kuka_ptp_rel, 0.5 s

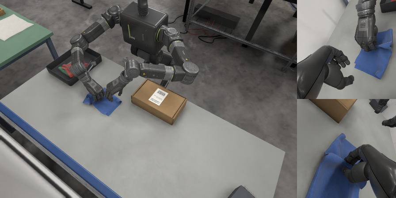R joints 77 18 -66 73 91 -73 -42, 539 15 870, 0 0 -100, 1 100 0, 0, tips 17 44 122, 22 59 125, 4 58 125, -13 54 122, -28 55 110. L joints 97 49 -78 100 87 -67 12, 539 161 992, -1 0 -100, -76 65 0, 30, tips 15 -24 124, 21 -69 125, 4 -70 126, -12 -70 121, -27 -72 109. Torso joints 232. Base. Camera 1019 671 1883, -51 -31 -80, -55 83 3

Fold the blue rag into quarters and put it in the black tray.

R: PTP_REL {A1 1.73, A2 -0.08, A3 0.93, A4 0.43, A5 0.63, A6 -1.78, A7 1.30}
R: SET_thumb({thumb_x 0.0, thumb_y 1.1, thumb_z -0.6})
R: SET_index({index_x -0.9, index_y -2.0, index_z 0.2})
R: SET_ring({ring_x -0.1, ring_y -1.1, ring_z -0.7})
R: SET_little({little_x 0.0, little_y -1.4, little_z 0.0})
L: GRIP(30.3)
